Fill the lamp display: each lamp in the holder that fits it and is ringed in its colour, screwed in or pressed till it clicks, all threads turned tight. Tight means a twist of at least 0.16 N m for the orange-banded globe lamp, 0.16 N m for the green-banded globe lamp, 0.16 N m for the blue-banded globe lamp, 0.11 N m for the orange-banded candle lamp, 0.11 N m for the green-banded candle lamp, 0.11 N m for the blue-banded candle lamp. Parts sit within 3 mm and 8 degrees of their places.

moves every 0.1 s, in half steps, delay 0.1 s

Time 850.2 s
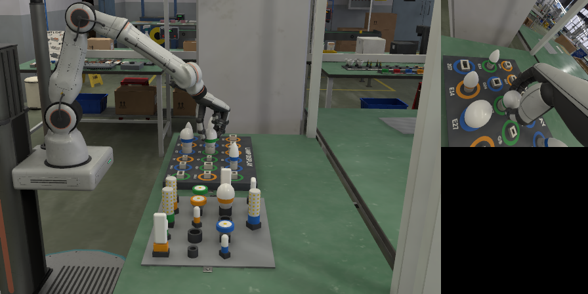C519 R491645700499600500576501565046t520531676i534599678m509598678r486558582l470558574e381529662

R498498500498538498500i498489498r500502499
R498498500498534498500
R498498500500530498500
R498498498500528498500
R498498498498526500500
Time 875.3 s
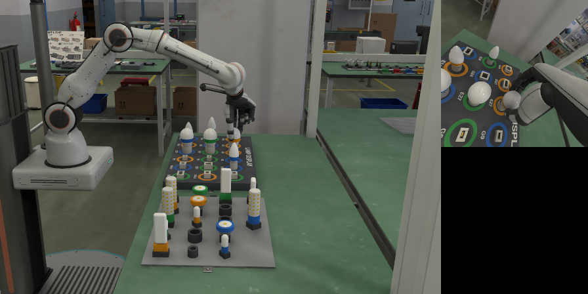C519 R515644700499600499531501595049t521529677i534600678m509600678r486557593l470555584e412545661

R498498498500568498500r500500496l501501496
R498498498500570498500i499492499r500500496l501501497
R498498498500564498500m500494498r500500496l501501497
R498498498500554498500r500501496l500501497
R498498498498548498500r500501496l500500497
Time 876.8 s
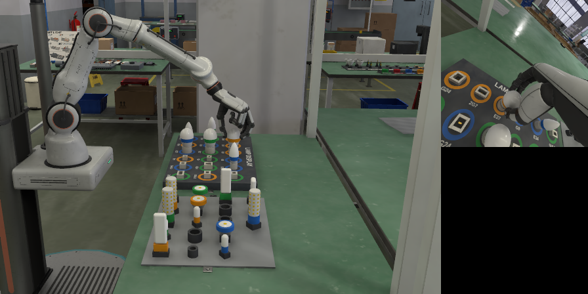C519 R515644700499600500600501496047t521531677i534599679m509600678r486560580l469560572e393534669

R498498498498564498500
R498498498498580500500
R498498498498592500500
R498498498498594500500
R498498498498590502500
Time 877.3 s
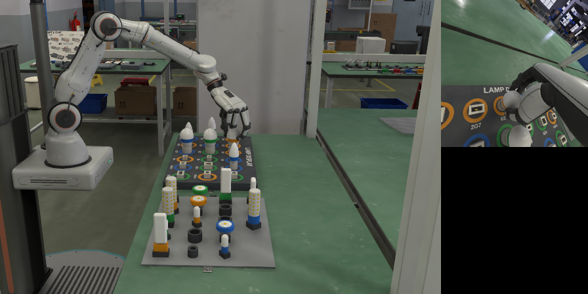C519 R515644700500600500576500435047t521531677i534599679m509599678r486560580l469560572e399539677

R498498498498590502500
R498498498498586502500
R498498500498580502500
R498498498501574504500
R498498498500564502500
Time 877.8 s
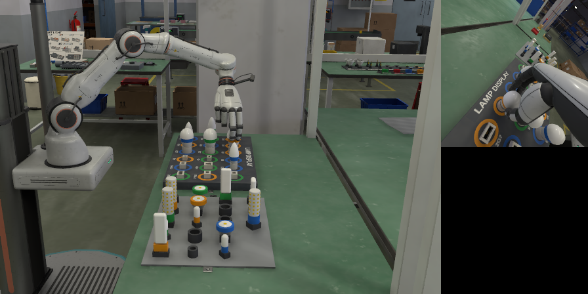C519 R515644700501600499504499400047t520531677i534599679m509599678r486560580l469560572e417555688

R498498498500554502500
R498498498502532502500
hold
hold
hold
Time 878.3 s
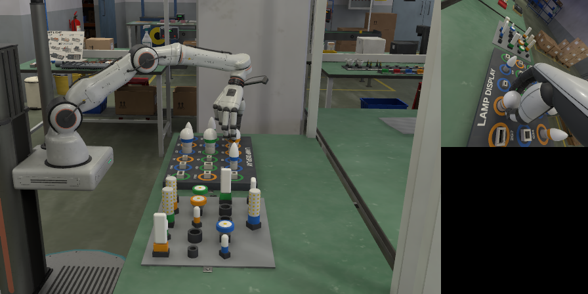C519 R515644700501600499466500406047t520531677i534599679m509599678r486560580l469560572e427568690

R498498500500498502500t502507499i499496499m500497499
R498498500500494500500t499500500i500499500m500499500
R498498498500492500500t500499500i500501500m500501500
R498498498500492500500t500498500i500501500m500502500
R498500498500488500500t500498500i500502500m500502500
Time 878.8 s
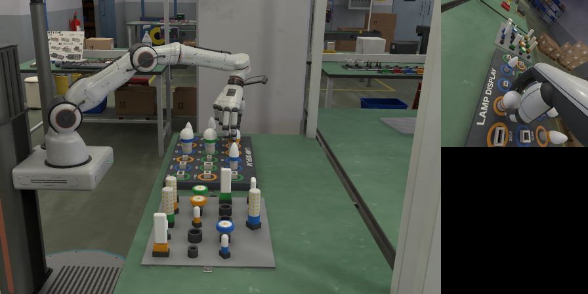C519 R515644700500600499470499405050t520529677i534600679m509601678r486560580l469560572e427567690

R496498499500482500500t500497500i500503500m500503500
R496496499500468500500t501496500i500507500m500504500r500500504l501498504
R498496498500454500500t501498500i500505499r500498505l500498504
R498496498502440500500t501500500m500502500r500496506l501497508
R498496498502430500500r500498508l500499505
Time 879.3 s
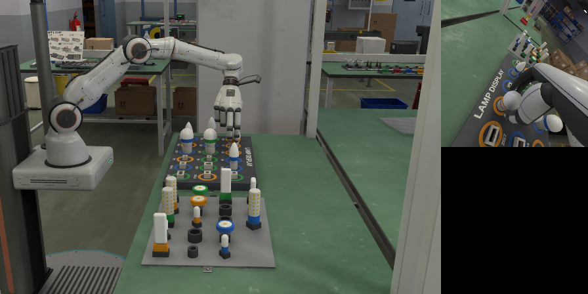C519 R515644700499600499505499400060t521525677i534607678m509606678r486557585l469557577e418556688

R498496498500420498500l500500504
R498496498500414498500r500501505l501500502
R498496498502412498500i500499500r500500503l501500502
R497496496502408498500r500500503l501500502
R496496499502408498500l500500502
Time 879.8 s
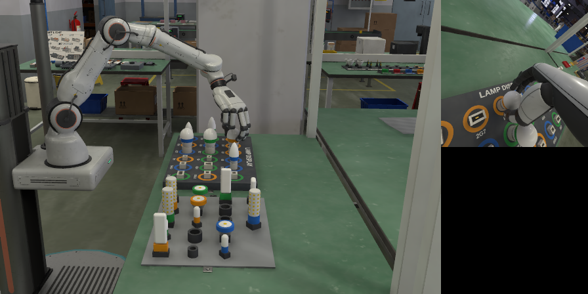C519 R515644700499600499570500428059t521526677i534607678m509606678r486557593l470556582e404542680

R498496498502408498500l500499502
R498496498502420498500
R497496496504436497500l501499501
R499496496504450499500
R499496496502456500500
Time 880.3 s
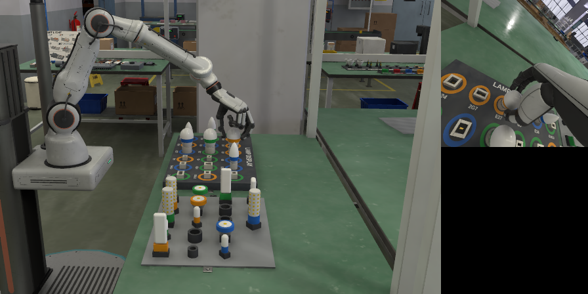C519 R515645700499600498600501493059t521526677i534606678m509606678r486557594l470555585e393534670

R500496498502462498500
R499496496502466498500
R499498496502468500500
R500498498502468500500
R500498498502468500500
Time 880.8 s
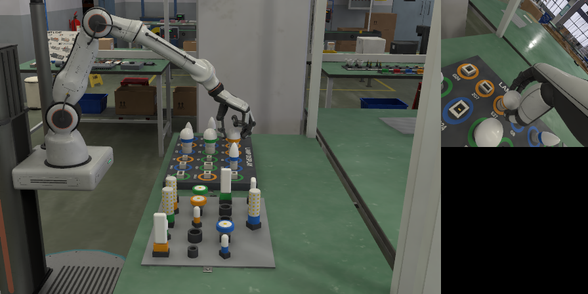C519 R515644700499600498596501527059t521526677i534606678m509606678r486557594l470555585e393534666

R500496498502466502500
R498498498502462502500
R498498498502456500500
R500498500504450499500
R500496500504444501500
